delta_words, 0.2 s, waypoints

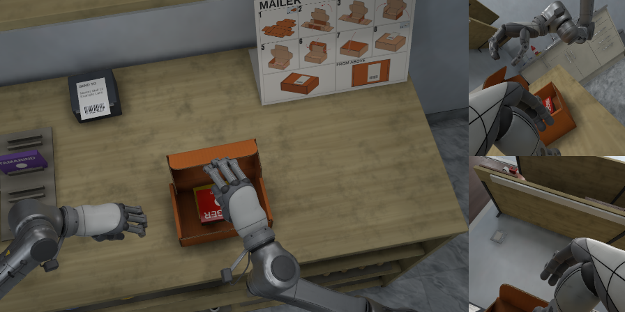R -48 1033 407, -48 50 72, -10 -85 51, 40, tips 14 22 134, 25 78 135, 7 79 135, -12 79 131. L -244 1179 333, 30 95 7, -93 31 -23, 34, tips 14 -25 134, 25 -76 136, 7 -76 136, -12 -76 132. Base. Camera 1298, 0 91 41, 100 0 0

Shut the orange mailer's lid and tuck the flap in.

R right 0 open 1t500500500i500500500m500499500r500501500 L left 1 down 1 near 1t500500500i500500500r500500500 B500500500
